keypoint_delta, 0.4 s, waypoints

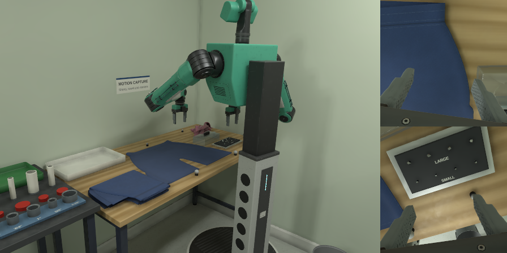R 314 536 1990, 1 100 0, 75 -1 66, 80. L -60 526 1972, 0 100 -1, 75 0 67, 80. Base. Camera 702, 1 27 96, 100 -3 0

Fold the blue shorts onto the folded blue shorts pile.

R466526413514499505484501493 L459542511483500496515501507 B500500500
